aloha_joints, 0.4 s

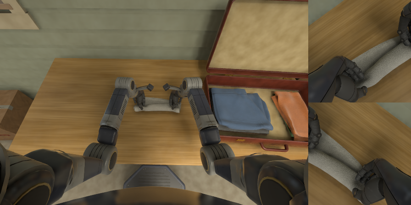R joints -3 22 -8 67 11 -74 7, 496 -97 837, -40 14 -91, 92 11 -38, 19, tips 15 30 124, 21 64 125, 4 66 125, -12 60 122, -27 62 109. L joints -16 22 7 67 5 -73 8, 493 77 836, -39 -15 -91, -92 9 38, 20, tips 15 -29 125, 21 -63 125, 4 -64 125, -13 -65 122, -28 -67 110. Torso joints 717. Base. Head 1 60. Camera 100 1 1561, 50 1 -87, 2 -100 0
[-0.281, 0.389, 0.124, 1.166, 0.088, -1.279, 0.138, 0.21, 0.015, -0.029, 0.125, 0.021, -0.063, 0.125, 0.004, -0.064, 0.125, -0.013, -0.065, 0.122, -0.028, -0.067, 0.110, -0.055, 0.392, -0.132, 1.163, 0.193, -1.285, 0.129, 0.20, 0.015, 0.030, 0.124, 0.021, 0.064, 0.125, 0.004, 0.066, 0.125, -0.012, 0.060, 0.122, -0.027, 0.062, 0.109, 0.717, 0.000, 0.000, 0.000, 0.018, 1.048]

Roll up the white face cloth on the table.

[-0.278, 0.407, 0.126, 1.148, 0.092, -1.306, 0.137, 0.21, 0.015, -0.029, 0.125, 0.021, -0.064, 0.125, 0.005, -0.064, 0.125, -0.012, -0.065, 0.122, -0.028, -0.067, 0.109, -0.056, 0.410, -0.131, 1.143, 0.200, -1.310, 0.130, 0.27, 0.015, 0.026, 0.124, 0.020, 0.068, 0.126, 0.004, 0.067, 0.125, -0.013, 0.070, 0.122, -0.027, 0.070, 0.109, 0.716, 0.000, 0.000, 0.000, 0.020, 1.046]
